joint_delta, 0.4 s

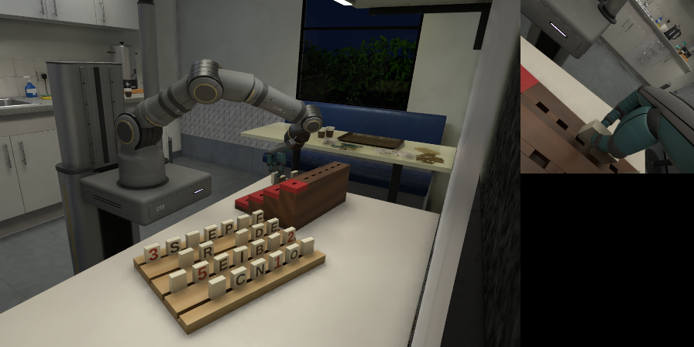R joints -4 52 45 76 -5 87 -124, 368 269 931, 1 -1 -100, -98 18 -1, 3, tips 13 28 104, 13 50 105, 5 38 52. Torso joints 551. Base. Camera 842 -627 1274, -48 81 -32, 85 52 4

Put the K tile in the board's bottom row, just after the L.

R498513494505495482497497t500506498i501494497m500500501 B500500500
